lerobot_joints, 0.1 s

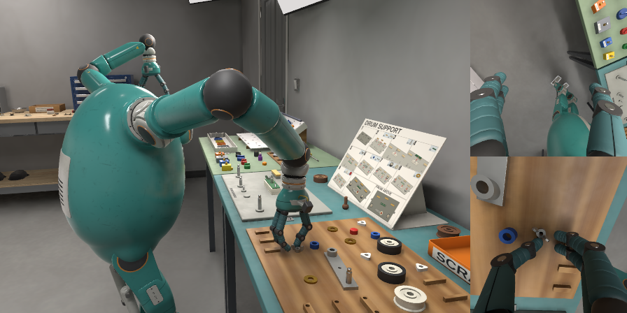R joints 39 109 -61 122 -89 62 35, 260 -477 20, -8 -6 -100, -99 13 7, 17, tips 0 -18 146, 12 16 147, -12 17 146. L joints 102 123 -70 101 -69 113 -44, 249 542 348, 5 2 -100, 65 -76 2, 126, tips 0 75 145, 12 -74 147, -12 -74 147. Torso joints 488. Base. Camera -294 -1164 469, 48 84 -24, 86 -50 -2
{"right_j1.pos": 39.0, "right_j2.pos": 108.9, "right_j3.pos": -61.2, "right_j4.pos": 121.7, "right_j5.pos": -88.6, "right_j6.pos": 62.1, "right_j7.pos": 35.2, "right_grip.pos": 13, "right_thumb_x.pos": 0.0, "right_thumb_y.pos": -17.6, "right_thumb_z.pos": 145.6, "right_index_x.pos": 11.5, "right_index_y.pos": 16.4, "right_index_z.pos": 146.7, "right_middle_x.pos": -11.5, "right_middle_y.pos": 16.5, "right_middle_z.pos": 146.2, "left_j1.pos": 102.3, "left_j2.pos": 122.7, "left_j3.pos": -69.8, "left_j4.pos": 101.2, "left_j5.pos": -68.8, "left_j6.pos": 112.6, "left_j7.pos": -43.9, "left_grip.pos": 100, "left_thumb_x.pos": 0.0, "left_thumb_y.pos": 75.1, "left_thumb_z.pos": 145.4, "left_index_x.pos": 11.5, "left_index_y.pos": -74.0, "left_index_z.pos": 146.6, "left_middle_x.pos": -11.5, "left_middle_y.pos": -74.0, "left_middle_z.pos": 146.6, "t1.pos": 488.5, "forward.pos": 0.0, "left.pos": 0.0, "turn_left.pos": 0.0}

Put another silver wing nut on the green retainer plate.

{"right_j1.pos": 39.0, "right_j2.pos": 109.0, "right_j3.pos": -61.2, "right_j4.pos": 121.7, "right_j5.pos": -88.6, "right_j6.pos": 62.0, "right_j7.pos": 35.3, "right_grip.pos": 8, "right_thumb_x.pos": 0.0, "right_thumb_y.pos": -13.1, "right_thumb_z.pos": 145.6, "right_index_x.pos": 11.5, "right_index_y.pos": 11.9, "right_index_z.pos": 146.7, "right_middle_x.pos": -11.5, "right_middle_y.pos": 13.1, "right_middle_z.pos": 146.2, "left_j1.pos": 102.3, "left_j2.pos": 122.7, "left_j3.pos": -69.8, "left_j4.pos": 101.3, "left_j5.pos": -68.8, "left_j6.pos": 112.6, "left_j7.pos": -43.9, "left_grip.pos": 100, "left_thumb_x.pos": 0.0, "left_thumb_y.pos": 75.1, "left_thumb_z.pos": 145.4, "left_index_x.pos": 11.5, "left_index_y.pos": -74.0, "left_index_z.pos": 146.6, "left_middle_x.pos": -11.5, "left_middle_y.pos": -74.0, "left_middle_z.pos": 146.6, "t1.pos": 488.5, "forward.pos": 0.0, "left.pos": 0.0, "turn_left.pos": 0.0}
